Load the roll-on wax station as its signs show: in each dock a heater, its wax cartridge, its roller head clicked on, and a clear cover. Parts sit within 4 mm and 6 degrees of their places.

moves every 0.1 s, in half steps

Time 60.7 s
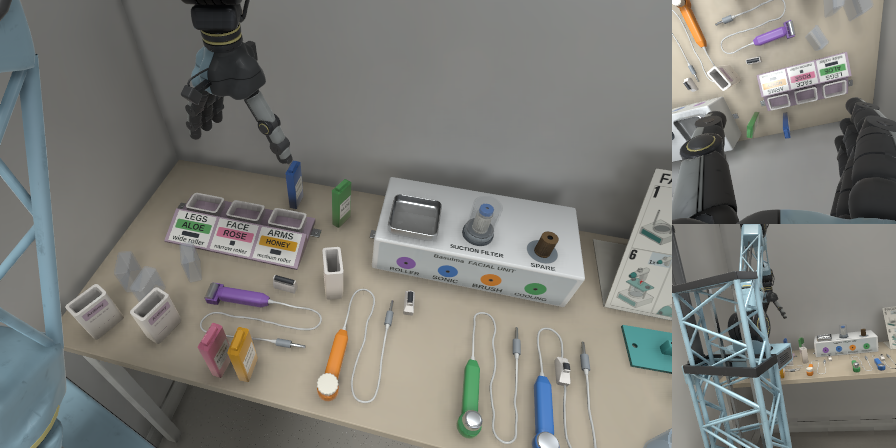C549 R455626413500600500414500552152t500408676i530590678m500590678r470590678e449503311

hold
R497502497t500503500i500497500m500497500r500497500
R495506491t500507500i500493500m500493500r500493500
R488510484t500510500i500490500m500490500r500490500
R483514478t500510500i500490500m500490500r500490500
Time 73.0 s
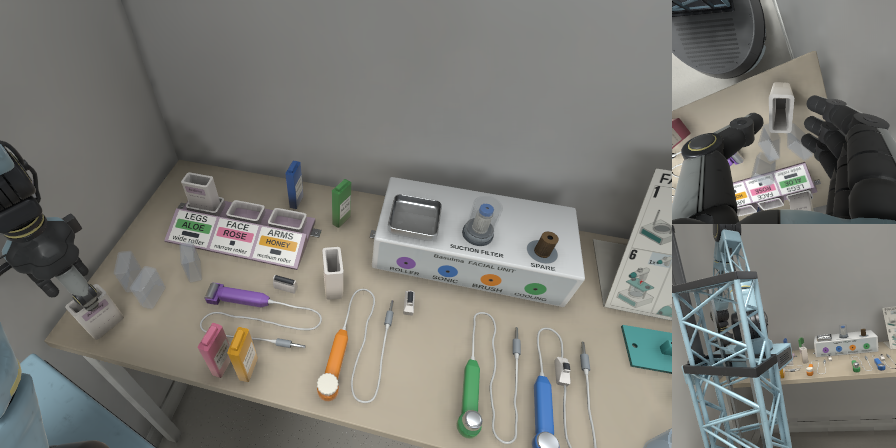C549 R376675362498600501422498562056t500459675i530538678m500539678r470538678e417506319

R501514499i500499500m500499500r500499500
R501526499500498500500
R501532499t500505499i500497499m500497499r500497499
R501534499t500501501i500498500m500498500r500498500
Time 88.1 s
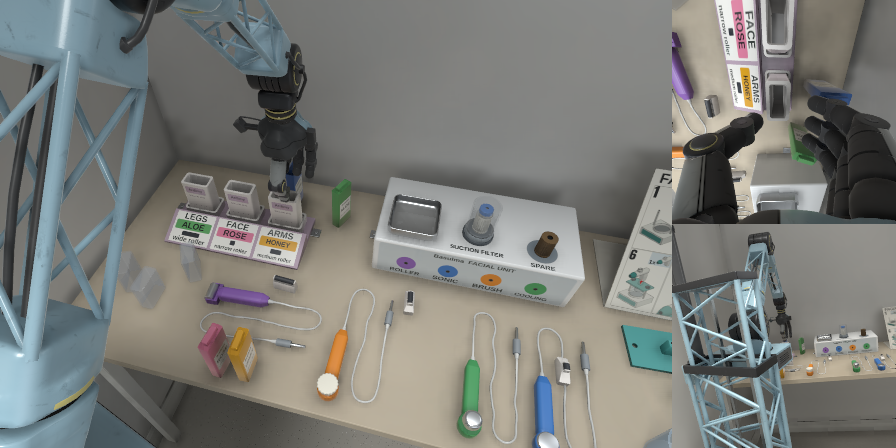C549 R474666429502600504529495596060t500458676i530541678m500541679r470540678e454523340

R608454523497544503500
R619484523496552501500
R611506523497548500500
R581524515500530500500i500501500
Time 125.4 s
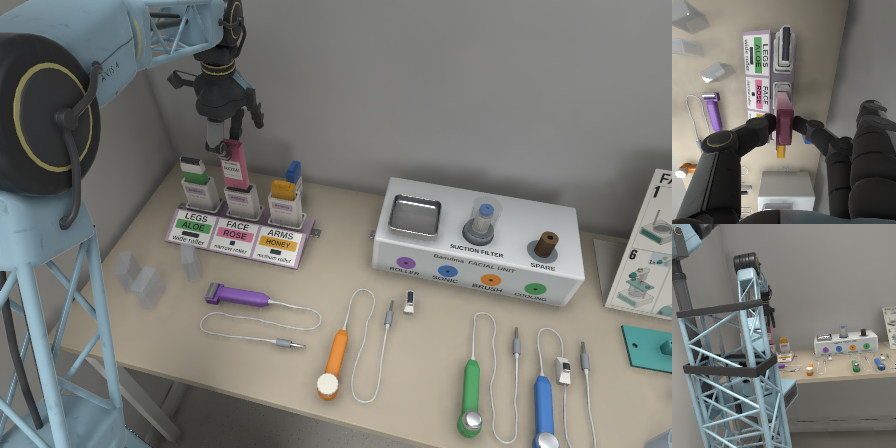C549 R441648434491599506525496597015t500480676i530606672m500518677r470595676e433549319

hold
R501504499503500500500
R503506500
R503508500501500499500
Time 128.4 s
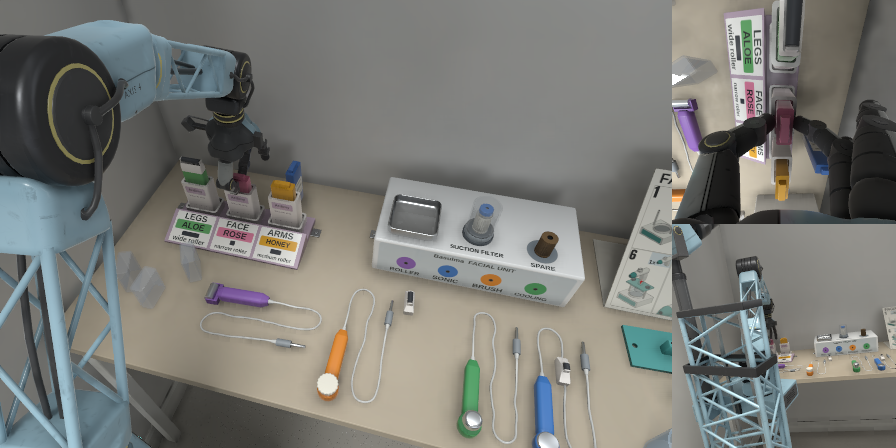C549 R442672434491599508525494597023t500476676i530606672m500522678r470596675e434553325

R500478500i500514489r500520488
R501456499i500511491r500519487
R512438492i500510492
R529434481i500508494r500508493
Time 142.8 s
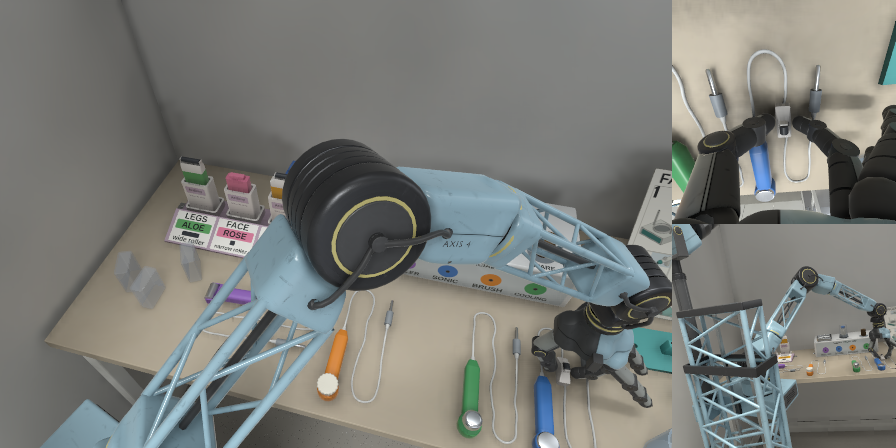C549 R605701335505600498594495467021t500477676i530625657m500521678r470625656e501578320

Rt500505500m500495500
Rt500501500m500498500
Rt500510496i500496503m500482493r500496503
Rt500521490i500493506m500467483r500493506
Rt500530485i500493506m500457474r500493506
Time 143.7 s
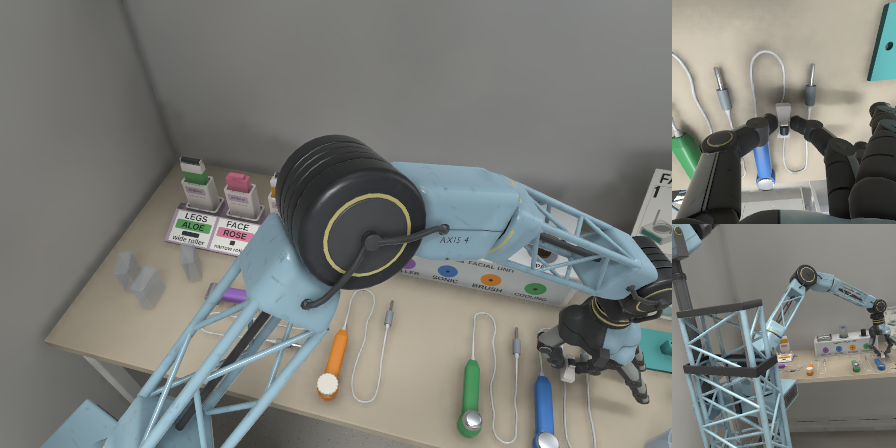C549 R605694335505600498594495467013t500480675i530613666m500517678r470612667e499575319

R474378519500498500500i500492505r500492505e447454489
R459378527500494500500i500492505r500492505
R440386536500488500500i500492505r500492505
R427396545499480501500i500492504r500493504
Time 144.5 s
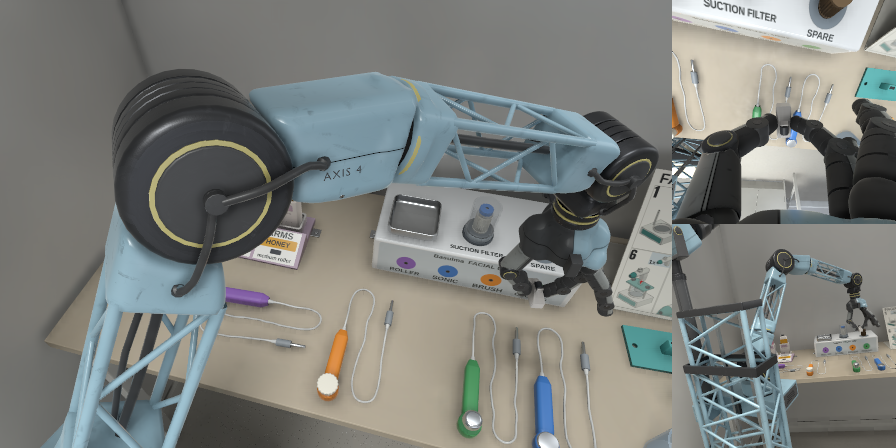C549 R578654352506600500599494490013t500480675i530597675m500517678r470599675e470554311

R387472569499466501500
R385480570500466500500
R385488570500466503500
R385490567500468503500
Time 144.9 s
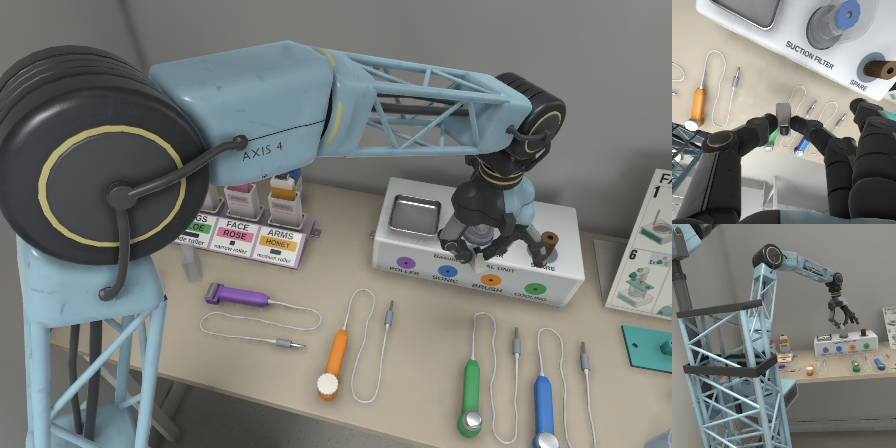C549 R554650366506600501599494514013t500480675i530595676m500517678r470598675e457547306

R384490569500468503500
R382490570501466501500
R385490570500466500500
R385490570500466500500
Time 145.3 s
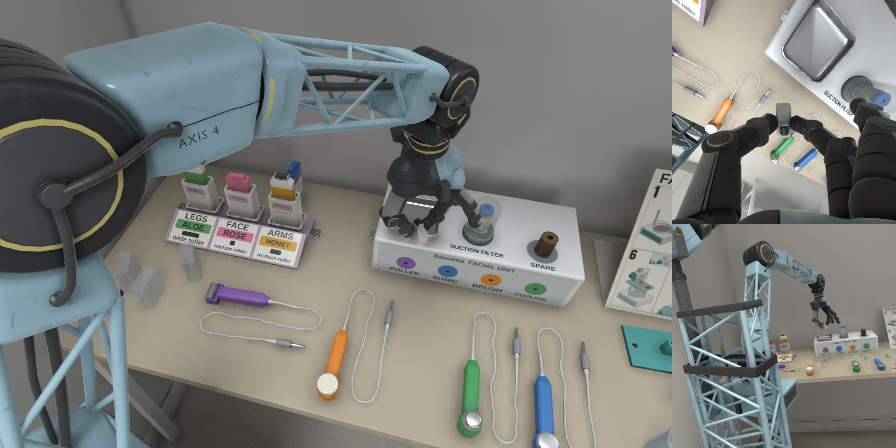C549 R531648380506600502593494537013t500480675i530595676m500517678r470598675e448544302

R385490570500468503500
R385490567500468503500
R385492567500468503500
R382492570500466500500
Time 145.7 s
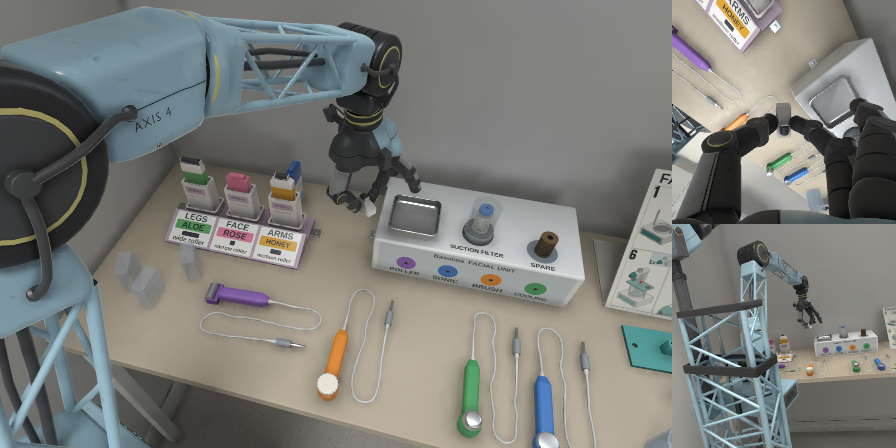C549 R507646394505600503582495557013t500480675i530595676m500517678r470598675e442543301

R385490570500466500500
R385490570501466501500
R385492570501468501500e474504522
R384496569501468501500
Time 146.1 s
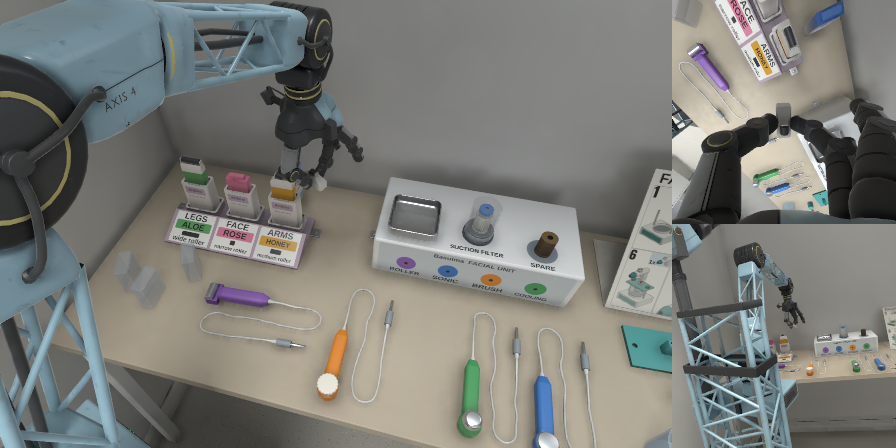C549 R483644409504600504566494575013t500480675i530595676m500517678r470598675e437543304

R384500569501466501500
R387506569500466503500
R388514568499468501500
R390526566500470500500e491520544
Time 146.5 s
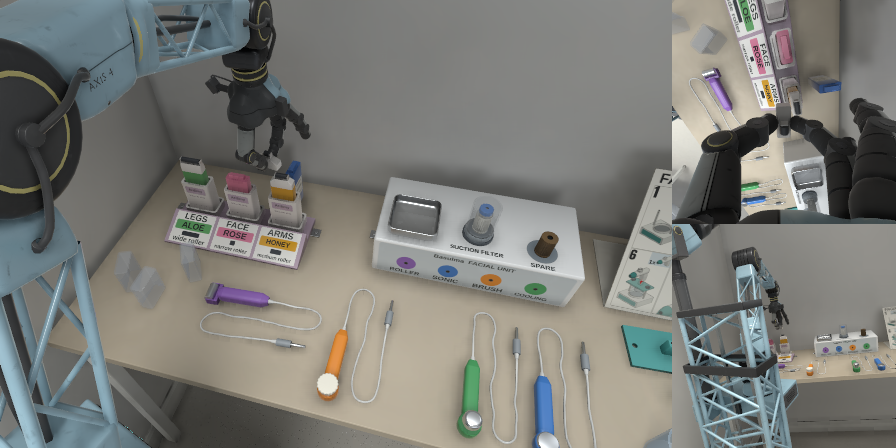C549 R460645423503600504546495589013t500480675i530595676m500517678r470598675e433546312

R401542558501474501500e497520544
R420556549501482501500e501522545
R442564534501490501500e501520540
R468560518
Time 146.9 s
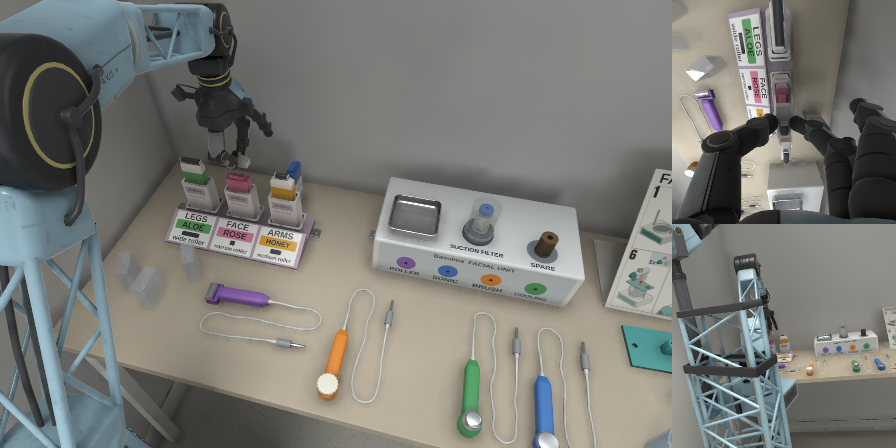C549 R442656434502600504533495594013t500480675i530595676m500517678r470598675e432550321

R491538505
R500516500
hold
hold
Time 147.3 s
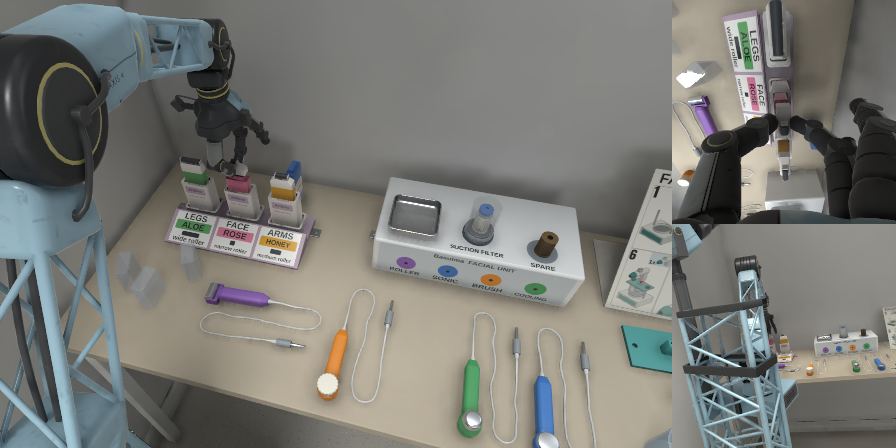C549 R441661435502600505533495594013t500480675i530595676m500517678r470598676e432551323

hold
hold
R500504497500498500500
R500508497501496501500
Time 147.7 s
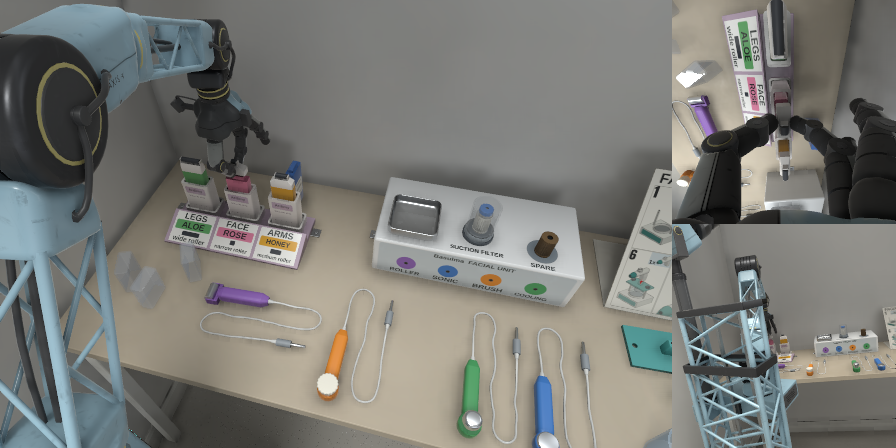C549 R441661434502600505532495594013t500480675i530595676m500517678r470598676e433551323

R500510497
R502508496
R501510499
R500512500
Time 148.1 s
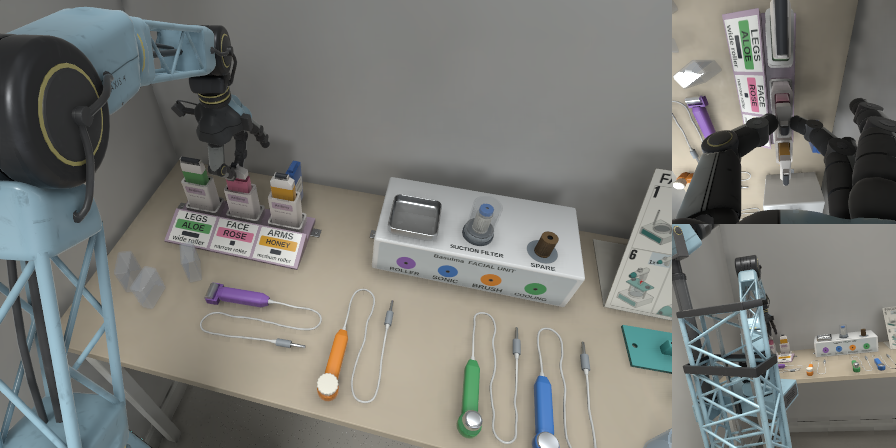C549 R441663434501600506532494595013t500480675i530595676m500517678r470598676e433551323

R500514500
R501514499
R501518499
R500522500
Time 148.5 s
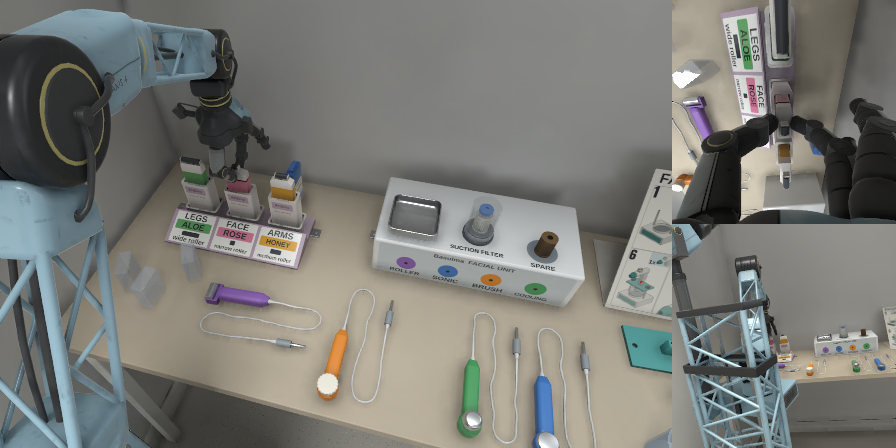C549 R441664434501600506532494595013t500481675i530595676m500517677r470598676e433551323

R500526500
R500528500
R500526500
R500528500
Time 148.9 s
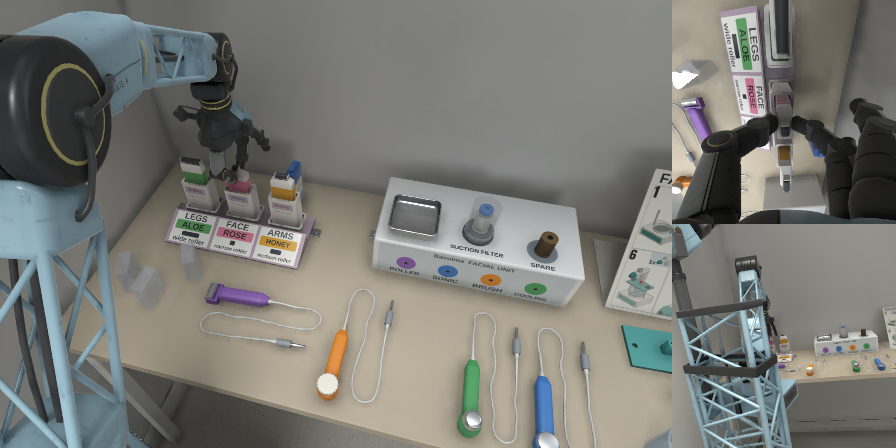C549 R441666434501600506532494595013t500482674i530594676m500518677r470598676e433552324

hold
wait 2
R500518500
R500510500t500521491m500466483
R500506500t500507498m500487496
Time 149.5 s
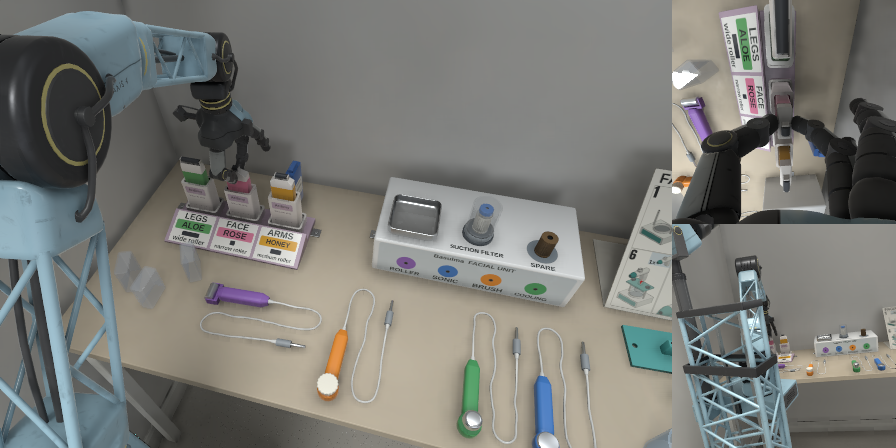C549 R441666434501600506532494595013t500482674i530594676m500518677r470598676e433552324

R500502500t500499500m500499500
R500502500m500501500
Rt500500499
Rt500500499
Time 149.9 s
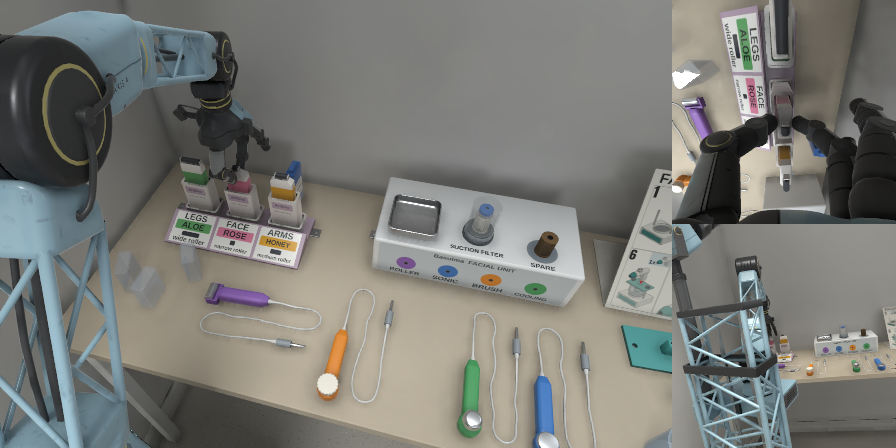C549 R441665434501600506532494595018t500480675i530594676m500521678r470598676e433552324

Rt500498500m500501500
Rt500494501i500510495m500505500r500509495
R500498500t500492501i500519490m500506500r500516491
R500480500i500523486r500520487
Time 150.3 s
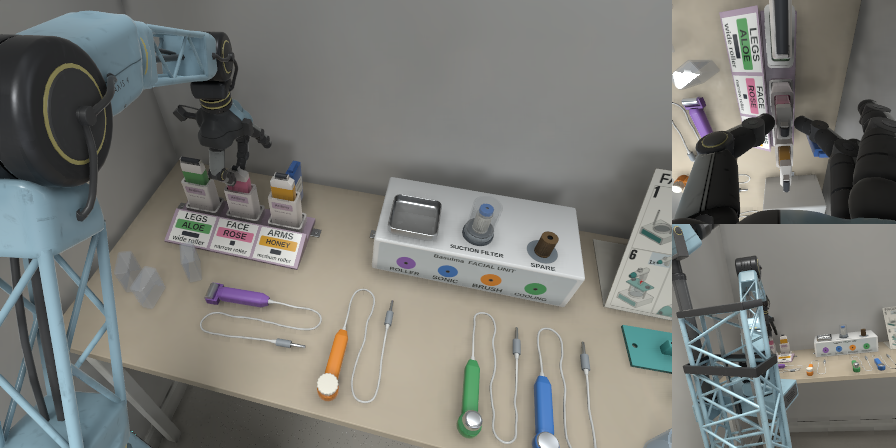C549 R441665434501600506532494595028t500474675i530608670m500525678r470609669e433552324

R499458499t500497501m500501500r500517488
R495438488t500496500i500510492m500503500r500510492
R487432477t500493500i500508493m500506500r500509492
R472444458500518500500t500492500m500508500r500505496
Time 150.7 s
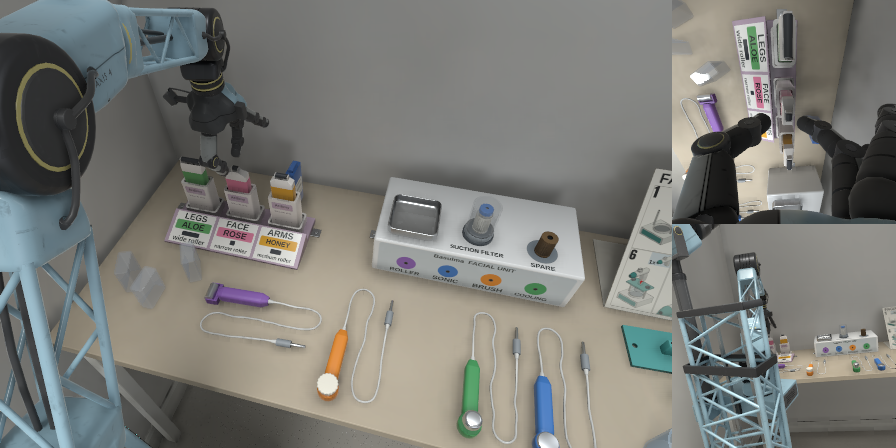C549 R439653431501600506532494594038t500469675i530622659m500530678r470621660e432549318

R460462442499542501500r500504496e490472442
R455480433497556500500e493474442
R456490432497560500500i500501499r500502498e495478445
R455500433497562500500e494480449
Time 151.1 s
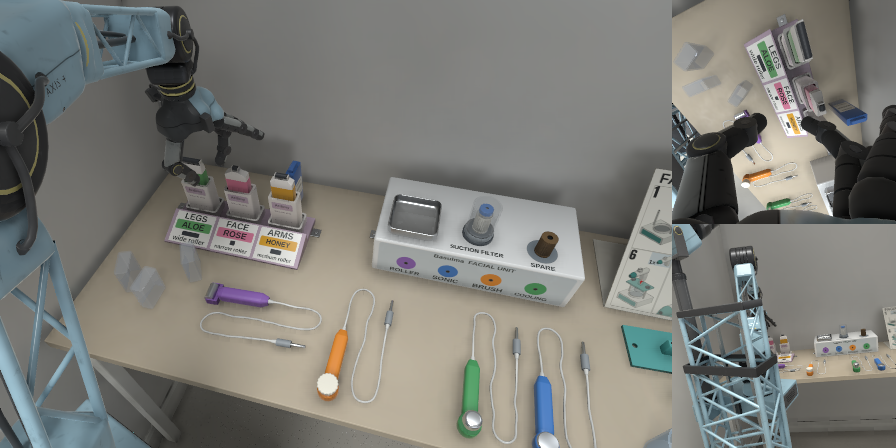C549 R430649417503600505566495575046t500464676i530624657m500534678r470624657e430543306

R455506433497564500500e494482452
R456520432497562500500e493486457
R455536433497560500500e494490464
R457564439499550501500e495494480
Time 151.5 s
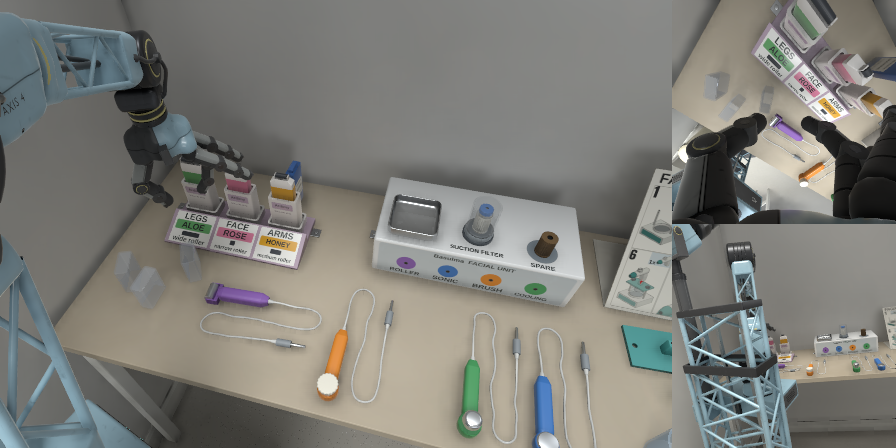C549 R421655404505600502592495539047t500464676i530624657m500534678r470625657e429540297

R464588446499538501500e499498499
R473604459500522500500
R484602474
R493586487
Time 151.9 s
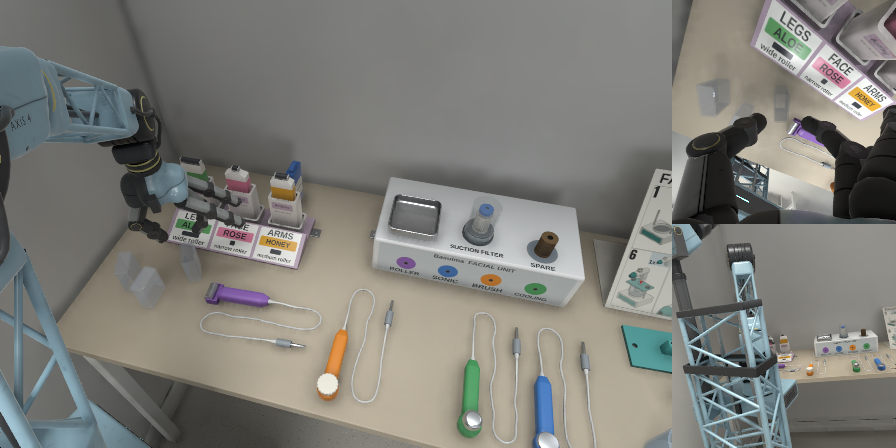C549 R416675396505600501596495527047t500464676i530624657m500534678r470625657e428541300

R497562494
R500532497
R501512499
R501500501
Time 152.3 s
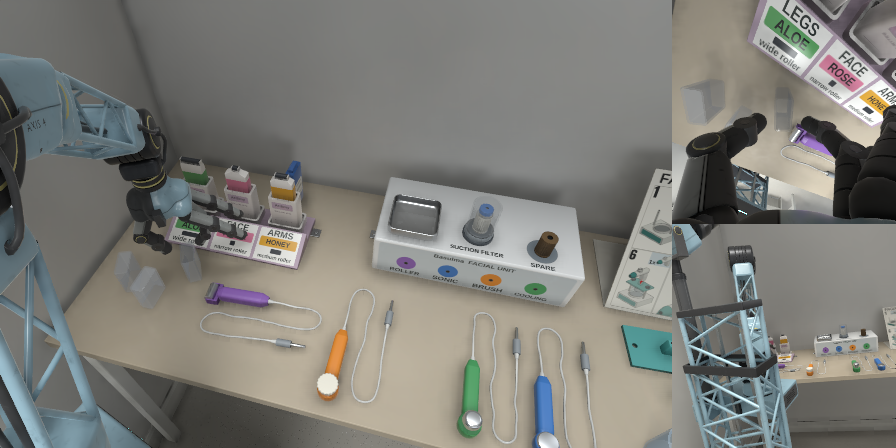C549 R416681396505600502596495527047t500464676i530624657m500534678r470625657e428542304

hold
hold
hold
R501508499
R503518500t500501500m500499500
